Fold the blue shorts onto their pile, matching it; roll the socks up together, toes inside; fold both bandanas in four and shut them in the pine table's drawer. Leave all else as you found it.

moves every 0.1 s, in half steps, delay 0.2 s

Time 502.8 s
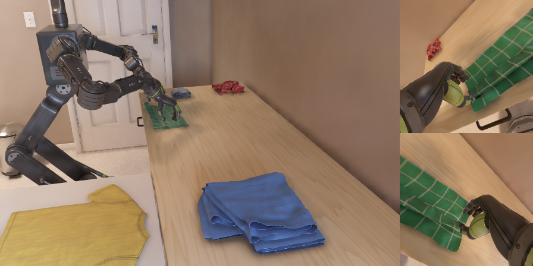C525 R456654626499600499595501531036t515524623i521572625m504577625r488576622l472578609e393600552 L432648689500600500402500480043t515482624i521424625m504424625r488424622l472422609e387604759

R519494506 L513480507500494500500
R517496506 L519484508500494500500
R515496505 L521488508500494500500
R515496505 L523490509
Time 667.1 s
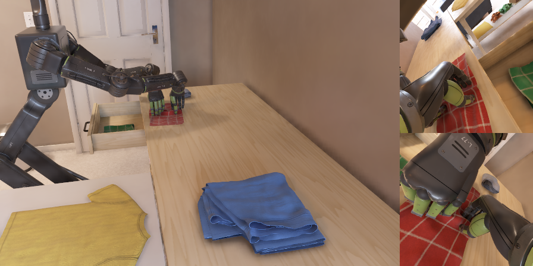C525 R459661670501600500478500598016t514527625i521558625m504557625r487554622l472556609e406605606 L434658663502600498478502598024t515482625i521444626m504443626r488444622l473443609e366625722

Ri500494499m500495500l500496500 L496508501498502500500m500505500r500505500l500505500
R497512495500500500500i500493498m500495500l500497500 Lt500495500i500502500r500504500
Rt500504500i500497499m500499500 Lt502478496i499506497m501503498
Rt501518496i499491497m500497498 Lt503464490i498514494m501506496
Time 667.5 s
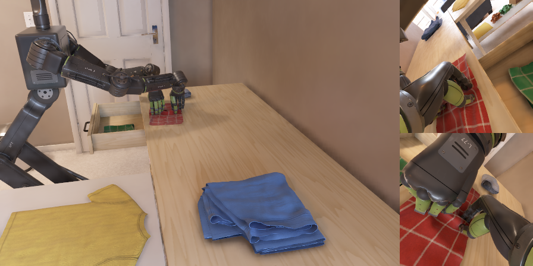C525 R459661671500600501478499598011t515526624i521553626m504552626r487548622l472550609e406605606 L433658663501600497479503598015t514482625i521452625m504451625r488450622l473449609e366625722

Rt503531490i498484493m501494496 L498510500t505458484i498517491m501510495
R496510497t504539483i498478489m501490494 Lt505465485
Lt504465484i498516491m501510495
Rt504533484m500489495 Lt504465484
